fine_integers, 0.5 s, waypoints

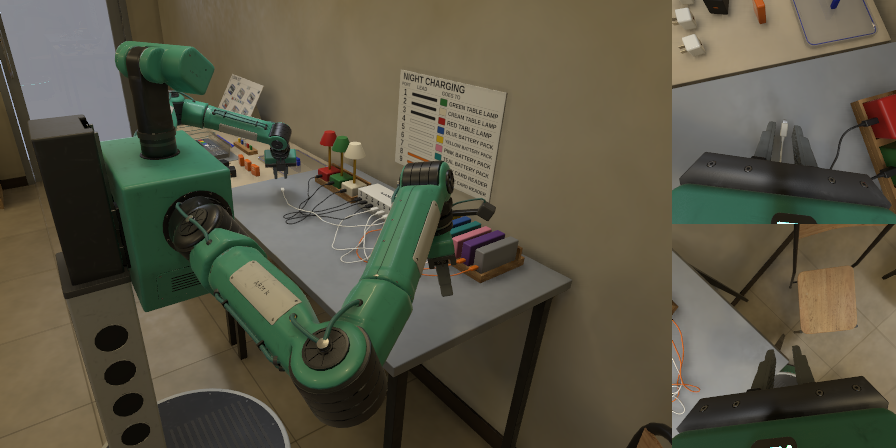R 427 -485 217, 21 -14 -97, -57 -82 0, 25. L 574 536 66, 20 46 -86, 92 -40 0, 25. Base. Camera -145 -1023 723, 47 76 -45, 85 -52 1
42680,-48481,21658,29062,-9116,3734,2500,57433,53573,6628,-23257,-15308,-6253,2473,0,0,0

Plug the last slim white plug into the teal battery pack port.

42677,-48478,21660,29061,-9116,3738,2500,57875,53248,1465,-23007,-15492,-6117,2473,4,2,0
